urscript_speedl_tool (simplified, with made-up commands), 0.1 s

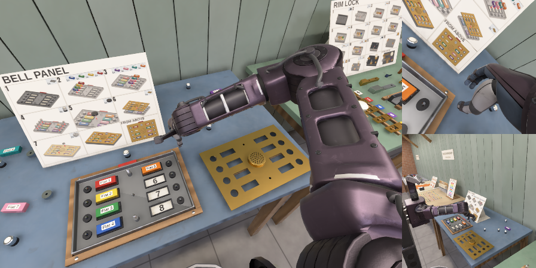R -81 490 400, 0 100 1, -39 -1 92, 36, tips 12 15 104, 20 63 105, 5 64 105, -8 34 54, -18 32 49. Base. Camera 560, 0 76 65, 100 0 0

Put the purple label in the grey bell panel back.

speedl(in_tool([-0.058, 0.023, 0.002, 0.00, 0.00, 0.00]), a=5)
rq_move(142)
set_thumb([0.000, 0.000, 0.000])
set_index([0.000, 0.000, 0.000])
set_middle([0.000, 0.000, 0.000])
set_ring([0.000, 0.000, 0.000])
set_little([0.000, 0.000, 0.000])
set_base([0.000, 0.000, 0.00])
